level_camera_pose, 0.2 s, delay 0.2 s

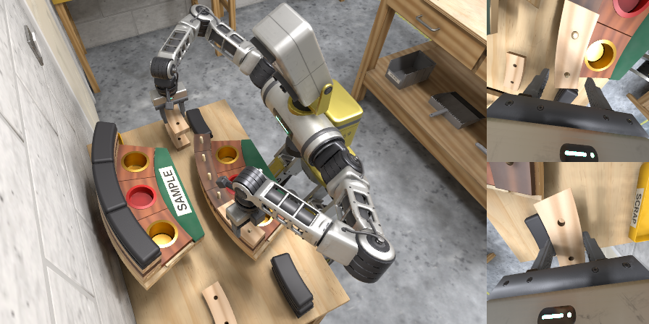R -242 919 853, 0 100 0, -90 0 -43, 54. L 11 893 433, 0 100 0, 78 0 62, 69. Base. Camera 1052, 0 81 58, 100 0 0
R439730463500600500410500457054 L503723358500600500578500562069 B500500500

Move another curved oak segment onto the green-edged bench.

R436745470500600500410500457043 L497725364500600500575500566069
